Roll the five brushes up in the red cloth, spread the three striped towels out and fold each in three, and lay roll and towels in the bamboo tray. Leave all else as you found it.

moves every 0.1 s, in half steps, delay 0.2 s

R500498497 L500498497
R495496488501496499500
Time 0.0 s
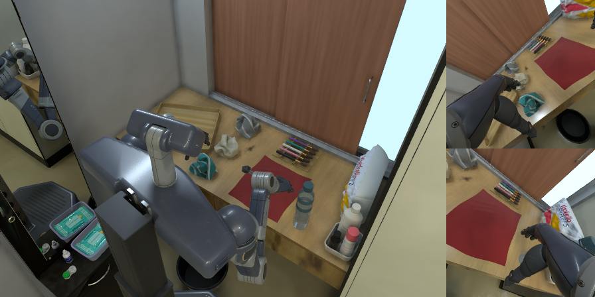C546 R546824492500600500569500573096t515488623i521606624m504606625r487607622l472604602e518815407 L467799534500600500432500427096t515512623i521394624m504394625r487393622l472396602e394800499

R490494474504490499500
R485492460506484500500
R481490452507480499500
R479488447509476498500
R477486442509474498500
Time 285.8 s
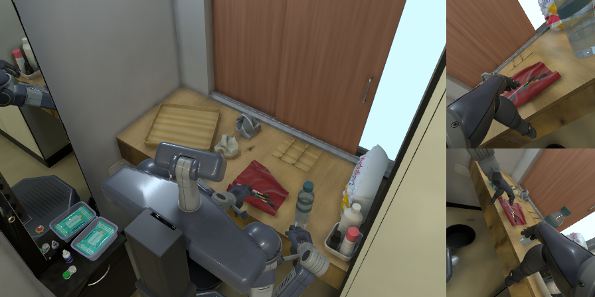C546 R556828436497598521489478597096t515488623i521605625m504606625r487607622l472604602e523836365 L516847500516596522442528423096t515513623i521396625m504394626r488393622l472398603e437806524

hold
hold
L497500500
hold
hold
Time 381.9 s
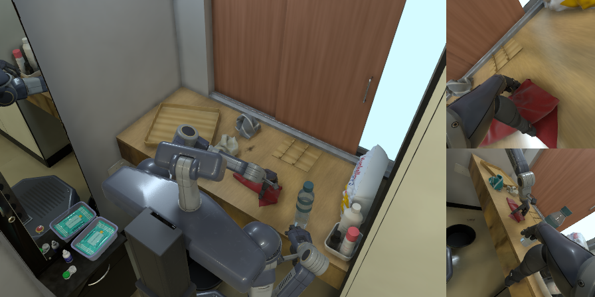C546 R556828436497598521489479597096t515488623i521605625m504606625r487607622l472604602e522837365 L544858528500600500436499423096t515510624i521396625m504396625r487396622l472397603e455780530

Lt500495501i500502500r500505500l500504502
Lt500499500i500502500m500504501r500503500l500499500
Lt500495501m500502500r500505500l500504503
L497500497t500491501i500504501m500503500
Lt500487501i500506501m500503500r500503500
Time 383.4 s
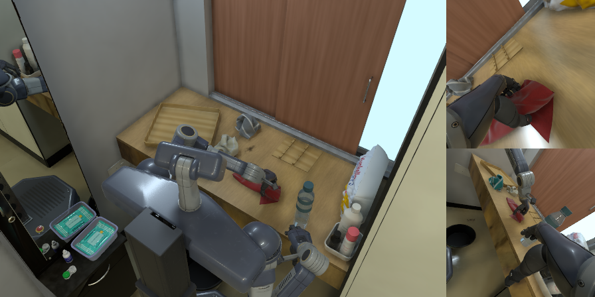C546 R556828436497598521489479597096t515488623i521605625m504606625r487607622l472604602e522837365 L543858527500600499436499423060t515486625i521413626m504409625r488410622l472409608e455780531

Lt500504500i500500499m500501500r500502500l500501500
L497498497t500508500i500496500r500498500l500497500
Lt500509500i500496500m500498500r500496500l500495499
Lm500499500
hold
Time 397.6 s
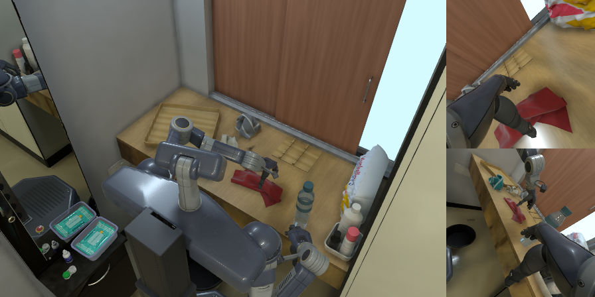C546 R556828436497598521489479597096t515488623i521605625m504606625r487607622l472604602e522837365 L541838529503600503436505423096t515512623i521394624m504394625r487393622l472396602e450769533

L475456493509500495500e476474503
L479460492507500493500e476478503
Re503498494 L487476495
hold
hold
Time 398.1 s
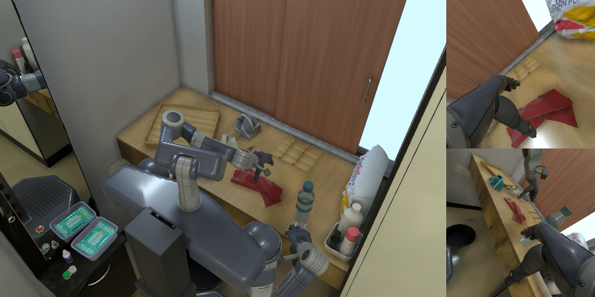C546 R556828436497598521489479597096t515488623i521605625m504606625r487607622l472604602e522836365 L536827528509599511437514424096t515512623i521394624m504394625r487393622l472396602e444763533

hold
hold
L497502500i500501500m500501500r500501500
L500520508497500503500t500497501i500502501r500502500l500501501
L501542518493498507500t500492502i500505501m500503500
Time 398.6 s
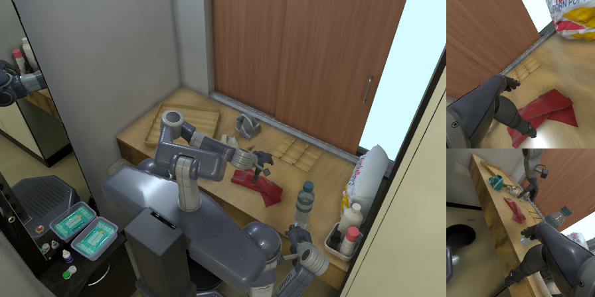C546 R556828436497598521489479597096t515488623i521605625m504606625r487607622l472604602e523837364 L536828528509599511436514424096t515512623i521394624m504394625r487393622l472396602e444764533

L502552523491498508500t500499500i500501500m500501500
L502550523491498508500e507520499
L500550521490500507500t500504499i500499500e507518499
L500548521491500505500i500501501e504522499
L499540511i500501501e504522499
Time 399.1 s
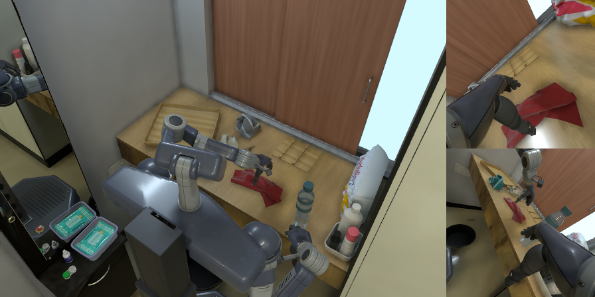C546 R556828436497598521489479597096t515488623i521605625m504606625r487607622l472604602e523836364 L537840533502600503437504423096t515509624i521397624m504396625r487395622l472397603e445769533

L500532503i500499500
L499528499
L499526499
L499526499
L499526499
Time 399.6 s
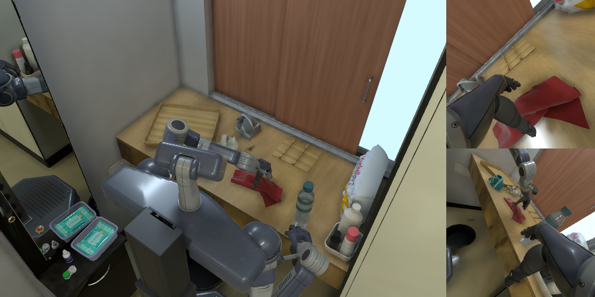C546 R556828436497598521489479597096t515488623i521605625m504606625r487607622l472604602e522836364 L537851535500600500437501422096t515511624i521396625m504396625r487395622l472397603e446775533

L499528499e509510498
L497526500e509508498
L499514499500500500500e506510497
hold
hold
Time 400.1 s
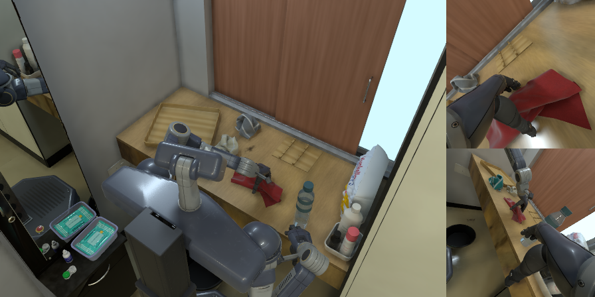C546 R556828436497598521489479597096t515488623i521605625m504606625r487607622l472604602e522836364 L537858535500600500437500422096t515511624i521396625m504396625r487395622l472397603e448779532

Lt500497501i500503501m500503500r500503500l500501501
Lt500496501i500502501m500501500l500502501
L499498501t500498501i500502501m500502500l500501500
Lt500497501i500502500m500501500l500501500
Lt500501500i501500500
Lt500498500i500502500m500503500r500502500l500499500
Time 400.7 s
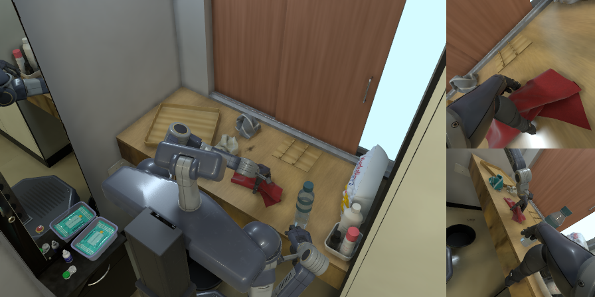C546 R556828436497598521489479597096t515488623i521605625m504606625r487607622l472604602e522836364 L537858535500600500437500422094t515508624i521399626m504398625r487398622l473401605e447779532

Lt500498500m500501500
Lt500498500m500502500r500502500
Lt500497501i500501500
Lt500498500i500502500m500503500r500502500l500501500
Lt500497500i500501500m500501500r500503500l500502501
L500500500t500494500i500502500m500501500
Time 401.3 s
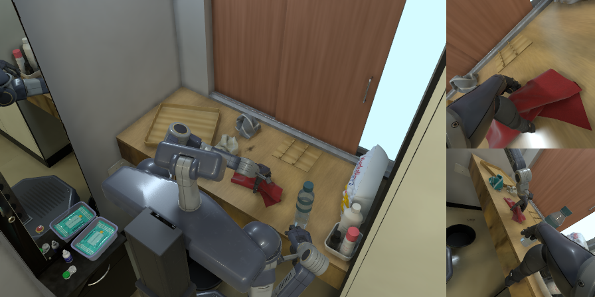C546 R556828436497598521489479597096t515488623i521605625m504606625r487607622l472604602e522836364 L537858535500600500437500422088t515504625i521402626m504400625r487400622l472400605e447779532

Lt500500499m500502500
Lt500499500r500505500l500504502
Lt500503499r500501500l500501500
Lt500499500i500502500m500504500r500502500l500501500
Lt500497500i501500500m500501500r500502500l500502501
